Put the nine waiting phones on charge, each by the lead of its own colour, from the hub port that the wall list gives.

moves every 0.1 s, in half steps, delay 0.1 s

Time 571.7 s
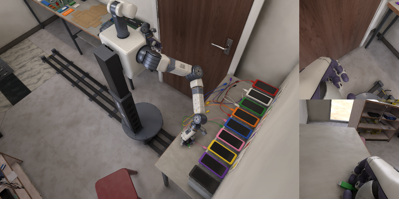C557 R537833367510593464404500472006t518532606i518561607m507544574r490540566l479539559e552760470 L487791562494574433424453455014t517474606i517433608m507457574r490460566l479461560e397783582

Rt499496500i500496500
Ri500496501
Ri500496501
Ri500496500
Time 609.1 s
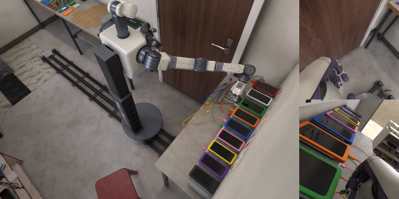C557 R625797434502598483432489427000t519552593i520546608m507545562r489543555l478542550e560745475 L487791562494574433424453455014t517474606i517433608m507457574r490460566l479461560e397783582

Rt499490511i501495494m500501498r500501498
Rt499489511i501496494m500500499r500500499l501500500
Rt499489510i501496494m500499501r500500501l501499501
Rm500499503l501499502
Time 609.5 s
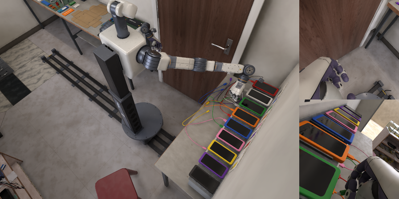C557 R625797434502599483432489427000t519550596i520548610m507546560r490544554l477543549e560745476 L487791562494574433424453455014t517474606i517433608m507457574r490460566l479461560e397783582

Ri501496495r500499502
Ri501499496m500500503r500499502l501499502
Rt500492508i501498495m500500501
Rt499493508
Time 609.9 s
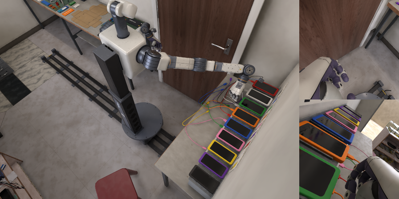C557 R624797434502599483432489427000t519549597i521548609m507545563r490543556l478542551e560745476 L487791562494574433424453455014t517474606i517433608m507457574r490460566l479461560e397783582

Rt499493508i500496495r500500499
Rt499493508i500496495
Rt499494507
Rt500490509i501499497m500500498r500501498l500501498
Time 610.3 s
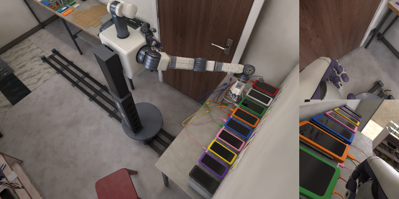C557 R625797434502599483432489427000t518550596i519549609m507545563r490543556l478541551e560745476 L487791562494574433424453455014t517474606i517433608m507457574r490460566l479461560e397783582

Rt499489510i500500498m500500501r500500501l500500501
Rm500499503r500499503l500499502
Rm500499505r500499504l501498503
Rr500499503l501499503
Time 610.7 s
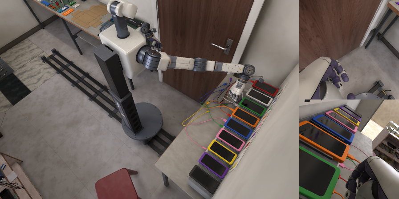C557 R625797434502599483432489427000t518549597i519549609m507545564r490542557l478541552e560745476 L487791562494574433424453455014t517474606i517433608m507457574r490460566l479461560e397783582

Rm500500503r500499502
hold
hold
R481480517500492500500t499490508
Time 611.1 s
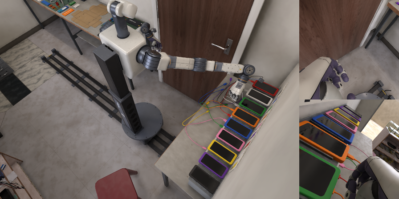C557 R625797434502599483432489427000t518549597i519550610m507544568r490541560l479540555e560745476 L487791562494574433424453455014t517474606i517433608m507457574r490460566l479461560e397783582

R459462534501486498500t499488509i500501497m500500501r500500501l500500501
R444454546499478497500t499484510i499508498m500500502r500500502l500499502
R434456543499472497500t500482510i499513498r500500504l500499504e423554590
R434468534499466497500t500485507i499511498m499500502l500499504
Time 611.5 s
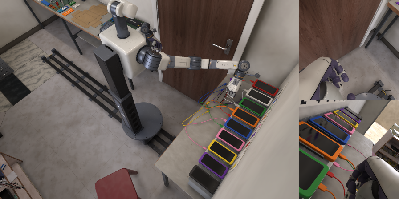C557 R618791439505599484439490421000t518545599i519554610m507544569r490541561l478540556e551754488 L487791562494574433424453455014t517474606i517433608m507457574r490460566l479461560e397783582

R437480521501464498500t500493501m499500502l500500502
R445490512501464498500m500500502r500500502l501500501e426552533
R448496507501464498500m500500502e427558511
R450498506501464498500m500500502r500499501e428560493
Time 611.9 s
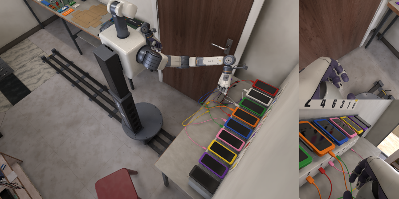C557 R605786445511599487461492408009t518530606i518564608m506544572r490541565l478539559e534764501 L487791562494574433424453455014t517474606i517433608m507457574r490460566l479461560e397783582

R450500506504464498500e429560483
R450500506504464498500e431556476
R450502506503464499500m500500501e432554470
R450500506503462499500e433550464
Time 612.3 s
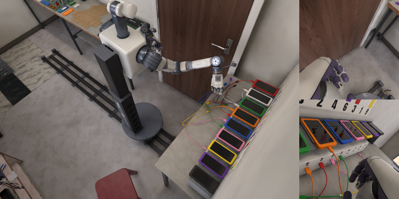C557 R595785446515598492486494401010t517530606i518565608m506544573r490540566l479539559e519777498 L487791562494574433424453455014t517474606i517433608m507457574r490460566l479461560e397783582

R450500506503462499500e434546458
R463500504503474499500e453532466
R480502502503488499500
hold
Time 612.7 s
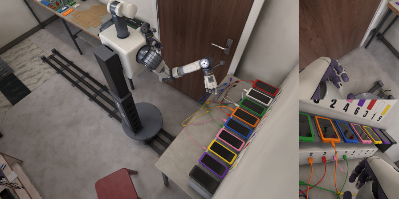C557 R585785447518598498511495401010t517530606i518565608m506544574r490540566l479539559e507786490 L487791562494574433424453455014t517474606i517433608m507457574r490460566l479461560e397783582

R502500501500500500500
R503500499
hold
R502500497 B499501500
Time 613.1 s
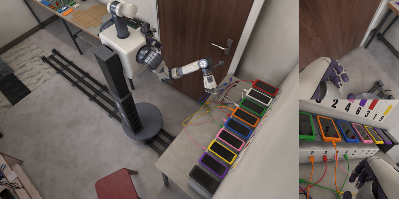C557 R585785448518598498513496401010t517530606i518565608m506544574r490540566l479539559e506786490 L487791562494574433424453455014t517474606i517433608m507457574r490460566l479461560e397783582

R505500496 B499503500
R506500494 B500504500
R507500495 B500505500
R510500494 B499506500
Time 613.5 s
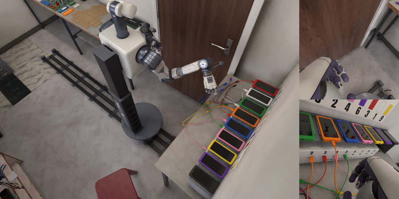C557 R585785447518598498513496401010t517530606i518565608m506544574r490540566l479539559e506786490 L486791562494574433424453455014t517474606i517433608m507457574r490460566l479461560e396783583

R513500489 B499508500
R512498486 B500509500
R514498487 B499510500
R519500488 B499511500
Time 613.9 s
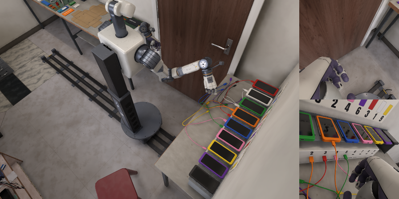C557 R585785447518598498512496401010t517530606i518565608m506544574r490540566l479539559e506786491 L484791564494574433424453455014t517474606i517433608m507457574r490460566l479461560e394783585

R519500483 B499512500
R519500483 B499513500
R520500481 B499513500
R523500481 B499514499
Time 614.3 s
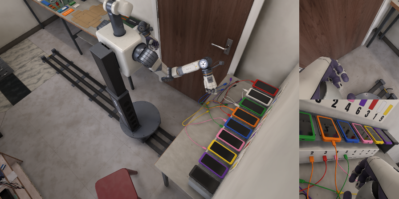C557 R585786448518598498513496401010t517530606i518565608m506544574r490540566l479539559e506785492 L480791568494574433424453455014t517474606i517433608m507457574r490460566l479461560e390783588

R523500481 B498515499
R524498479 B498516500
R525498477 B499517500
R525500477 B499517500
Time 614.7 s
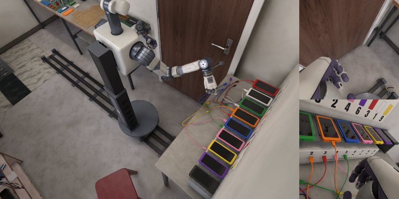C557 R585786447518598498512496401010t517530606i518565608m506544574r490540566l479539559e506784494 L475791571494574433424453455014t517474606i517433608m507457574r490460566l479461560e386783592

R526502478 B498517500
R527500476 B498517500
R526498475 B499517500
R527500476 B499518500
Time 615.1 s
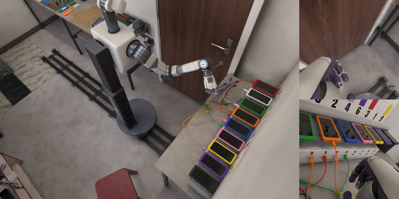C557 R585786447518598498512496401010t517530606i518565608m506544574r490540566l479539559e506782496 L470791576494574433424453455014t517474606i517433608m507457574r490460566l479461560e380783597

R529500477 B498518500
R527498476e523494476 B498517500
R525498477 B498517500
R526502475 B498517500
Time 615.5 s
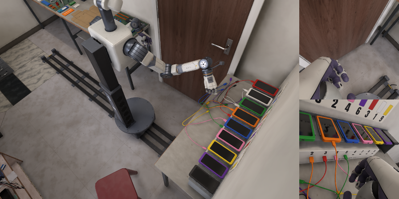C557 R585785447518598498512496401010t517530606i518565608m506544574r490540566l479539559e505781497 L464791581494574433424453455014t517474606i517433608m507457574r490460566l479461560e375783602

R526502478 B499517499
R524500479 B499516499
R523498481 B498515500
R522500478 B499514500
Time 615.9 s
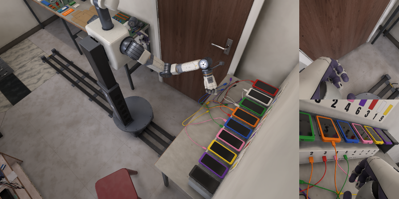C557 R585785447518598498512496401010t517530606i518565608m506544574r490540566l479539559e504779498 L459791586494574433424453455014t517474606i517433608m507457574r490460566l479461560e370783606

R521500480 B499514500
R521500484 B498513500
R518500485 B499512500
R516498484 B500511500
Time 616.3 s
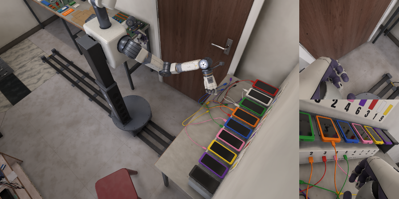C557 R585786447518598498512496401010t517530606i518565608m506544574r490540566l479539559e503776499 L455791589494574433424453455014t517474606i517433608m507457574r490460566l479461560e365783610

R517502487 B499510500
R516500488 B499509500
R511500488 B499508500
R509500492 B499507500
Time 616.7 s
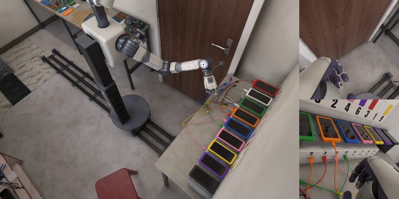C557 R585785447518598498512496401010t517530606i518565608m506544574r490540566l479539559e503775500 L451791592494574433424453455014t517474606i517433608m507457574r490460566l479461560e362783613

R507500492 B500505500
R506500494 B500504500
R506502497 B499503500
hold
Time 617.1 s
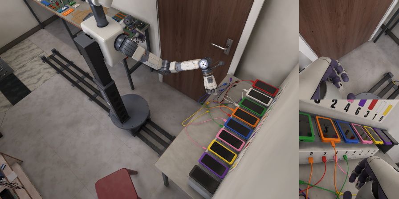C557 R585785447518598498512496401010t517530606i518565608m506544574r490540566l479539559e502774500 L449791594494574433424453455014t517474606i517433608m507457574r490460566l479461560e360783615

hold
R500500500
hold
hold
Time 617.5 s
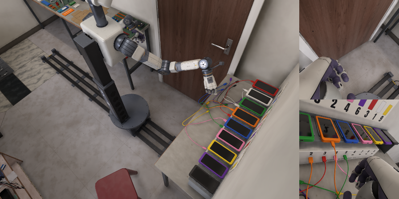C557 R585785447518598498512496401010t517530606i518565608m506544574r490540566l479539559e502773500 L449791594494574433424453455014t517474606i517433608m507457574r490460566l479461560e360783615

hold
R485488503501486498500
R472480505503470499500
R458486508503464499500
